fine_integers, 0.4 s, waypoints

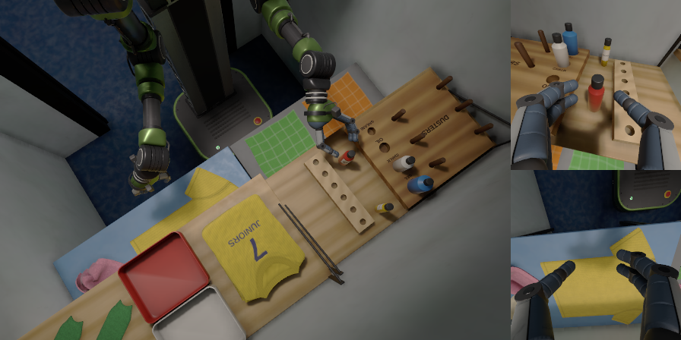R 320 -420 202, 0 0 -100, 0 100 0, 60, tips 0 -39 145, 12 38 146, -12 38 146. L 596 120 419, 90 12 -42, 13 -99 -1, 51, tips 0 35 146, 12 -33 146, -12 -34 147. Base. Camera 664 -231 1376, -16 10 -98, 57 82 0
31960,-41985,20196,-3,-31380,-11,5952,0,-3887,14534,1151,3774,14650,-1152,3775,14650,59562,12021,41935,-25819,-1700,-16431,5140,0,3492,14559,1152,-3344,14626,-1151,-3372,14654,0,0,0

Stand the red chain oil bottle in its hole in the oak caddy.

32033,-41972,20175,-2,-31386,-7,5986,0,-3915,14536,1151,3748,14661,-1151,3748,14661,62211,12192,38292,-25850,-1633,-16556,5196,0,3566,14560,1151,-3346,14629,-1152,-3401,14656,-5,0,0
